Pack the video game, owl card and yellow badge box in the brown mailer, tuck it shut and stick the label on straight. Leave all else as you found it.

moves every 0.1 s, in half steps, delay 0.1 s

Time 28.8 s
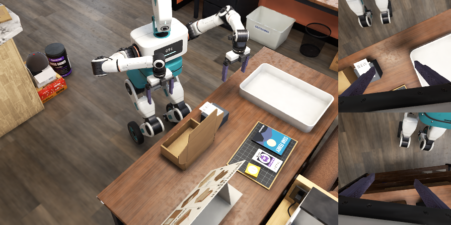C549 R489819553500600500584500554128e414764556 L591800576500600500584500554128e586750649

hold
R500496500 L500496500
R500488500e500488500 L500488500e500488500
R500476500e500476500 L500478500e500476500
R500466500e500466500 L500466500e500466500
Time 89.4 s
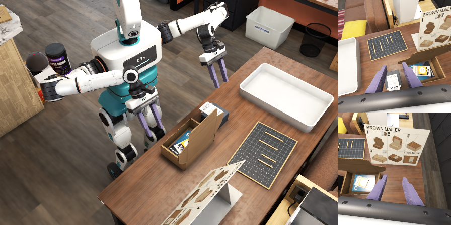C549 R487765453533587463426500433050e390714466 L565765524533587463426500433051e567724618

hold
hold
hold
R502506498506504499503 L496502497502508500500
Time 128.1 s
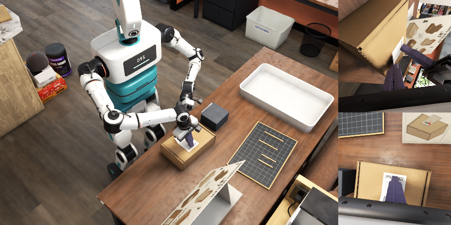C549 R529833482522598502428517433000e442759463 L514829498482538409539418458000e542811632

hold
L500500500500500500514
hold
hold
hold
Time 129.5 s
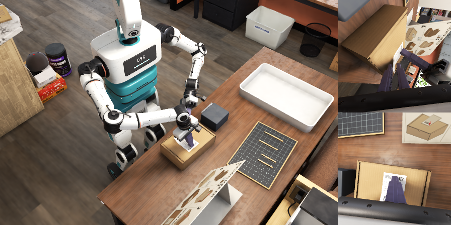C549 R529833482522598502428517433000e442759463 L521829504482538409539418458015e547803639

R498490502 L547468543
R488484512 L547448541
R474484529 L543432540
R467498534 L536434533
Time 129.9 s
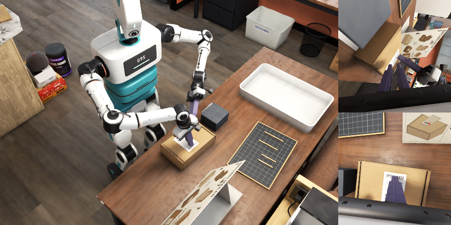C549 R527831484522598502428517433000e440758461 L533820515482538409539418458015e557780650

R474512525 L525450524
R486518514 L514472512
R495516505 L505490505
R498510502
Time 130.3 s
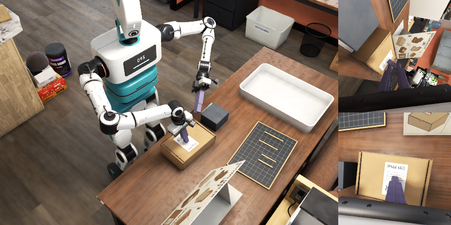C549 R522833488522597501428517433000e438759461 L537811519482538409539418458015e558770653

hold
R498500502
R497490504
R488486512
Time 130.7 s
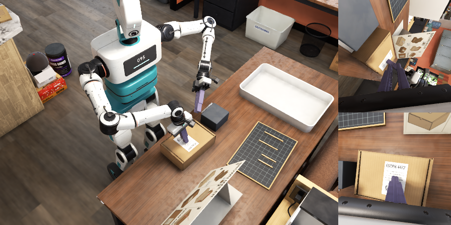C549 R522833489522598502428517433000e438759461 L537811519482538409539418458015e558770654

R474486529e491482495
R469496534e489490494
R474512525
R486518514
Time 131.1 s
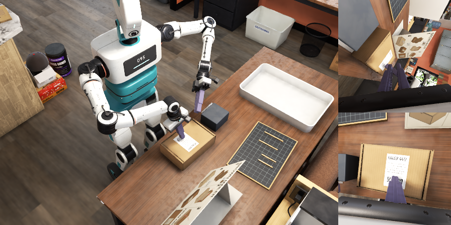C549 R517832494522597501428517433000e436756460 L537811519482538409539418458015e558770653

R495514505
R500508502
R500506502
hold
hold
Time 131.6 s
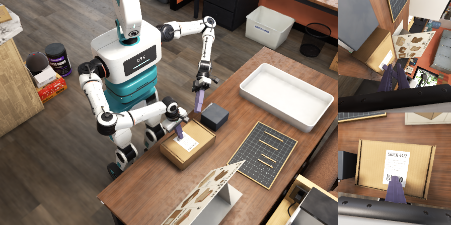C549 R516834495522597501428517433000e435758459 L537811519482538409539418458015e558770654

R500494502500500500540 L500500500500500500540
R498482500500500500540 L500500500500500500540
R495458495500500500540 L500500500500500500540
R487438490500500500540 L500500500500500500540
R480420481500500500540 L500500500500500500533
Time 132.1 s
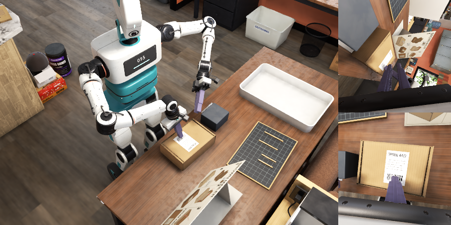C549 R515830495522598501428517433000e434756459 L537811519482538409539418458027e558770654

R473412474500500500540
R470416472500500502530
R469428475
R478448481
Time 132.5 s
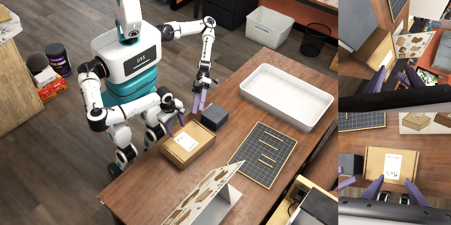C549 R510812490522597501428517433069e427747457 L537811519482538409539418458060e558770654

R486468488
hold
R498498498
hold
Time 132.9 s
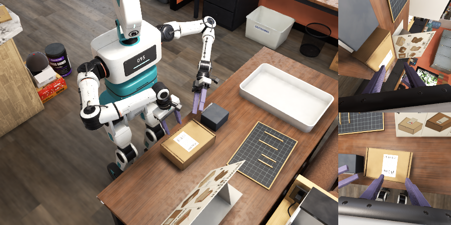C549 R506804487522598501428517433069e423744456 L537811519482538409539418458060e558770653

R500500500
hold
hold
hold
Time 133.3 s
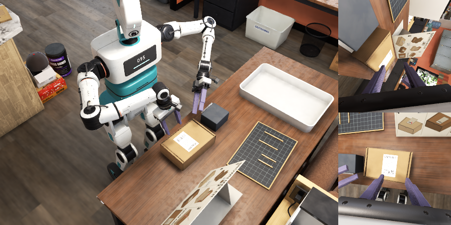C549 R506804487522598501428517433069e423744456 L537811519482538409539418458060e558770653

hold
hold
hold
hold
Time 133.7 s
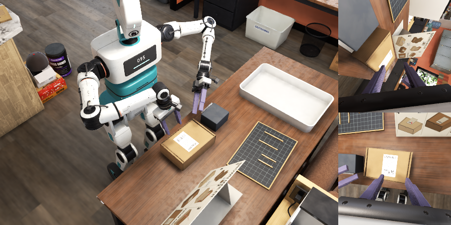C549 R506804487522598501428517433069e423744456 L537811519482538409539418458060e558770654

done
